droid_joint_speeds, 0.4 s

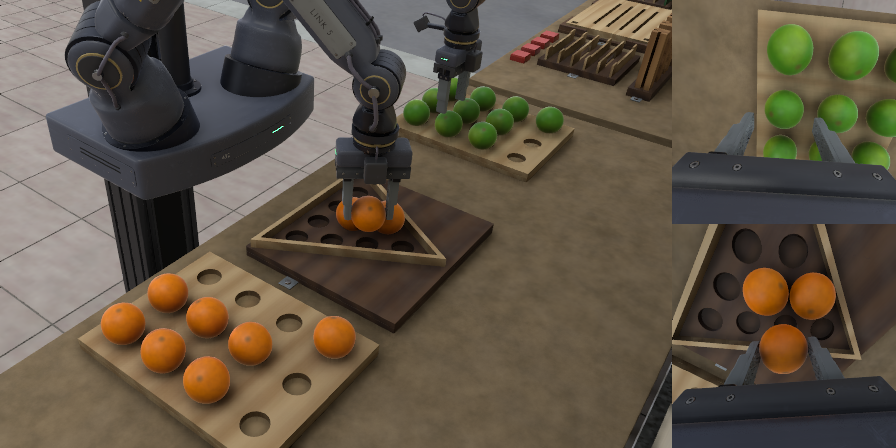R joints -32 50 -19 96 -7 43 74, 472 -56 90, 0 -1 -100, 76 65 -1, 56. L joints 21 24 -7 112 -25 37 -7, 378 379 97, 0 0 -100, -1 100 0, 70. Torso joints 543. Base. Camera 952 -806 701, -48 66 -58, 79 61 3

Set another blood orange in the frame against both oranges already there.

[0.00, 0.02, 0.00, -0.01, 0.00, 0.00, 0.00, 0.51, 0.00, 0.01, 0.00, 0.00, 0.00, -0.01, 0.00, 0.36, 0.000, 0.000, 0.000, 0.000]
